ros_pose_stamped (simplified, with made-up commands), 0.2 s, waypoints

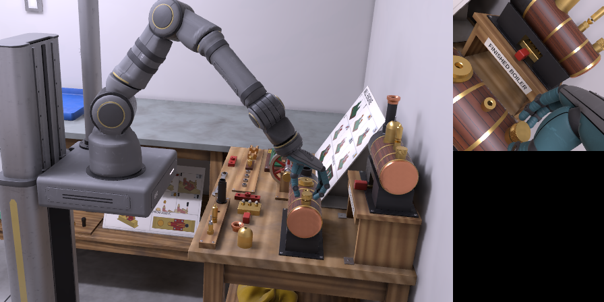R 542 -84 150, -1 -1 -100, 100 9 -1, 29, tips 12 19 105, 20 60 106, 6 60 105. Base. Camera 505 -1173 636, -13 93 -34, 99 15 4
pose: {position: {x: 0.5416, y: -0.0843, z: 0.1502}, orientation: {x: -0.673, y: -0.739, z: 0.006, w: 0.002}}
gripper: {position: 0.0287}
thumb: {thumb_x: 0.0122, thumb_y: 0.0185, thumb_z: 0.1049}
index: {index_x: 0.0204, index_y: 0.0600, index_z: 0.1059}
middle: {middle_x: 0.0056, middle_y: 0.0595, middle_z: 0.1054}
base: {forward: 0.0000, left: 0.0000, turn_left: 0.000}

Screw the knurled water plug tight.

pose: {position: {x: 0.5435, y: -0.0831, z: 0.1513}, orientation: {x: -0.413, y: -0.911, z: 0.003, w: 0.002}}
gripper: {position: 0.0286}
thumb: {thumb_x: 0.0124, thumb_y: 0.0189, thumb_z: 0.1048}
index: {index_x: 0.0204, index_y: 0.0599, index_z: 0.1059}
middle: {middle_x: 0.0056, middle_y: 0.0594, middle_z: 0.1054}
base: {forward: 0.0002, left: -0.0001, turn_left: 0.000}
